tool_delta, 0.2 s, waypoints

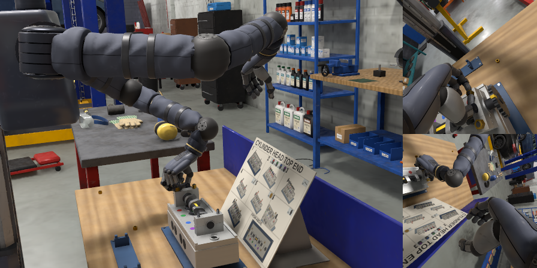R 161 218 1347, 32 92 23, -66 4 75, 44, tips 15 17 124, 21 76 126, 4 76 125, -12 77 122, -27 78 110. L -104 528 1428, 0 100 0, 95 0 32, 2, tips 18 -34 107, 19 -57 109, 7 -44 63, -10 -41 57, -21 -41 51. Base. Camera 1452, -1 23 97, 100 5 0

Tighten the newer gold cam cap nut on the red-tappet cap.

R500501500500500500499t500500500i500501500m500501500r500499500l500500500 L501498500500500547498t502479486i504520486m500500500r500499499l500499499 B500500500
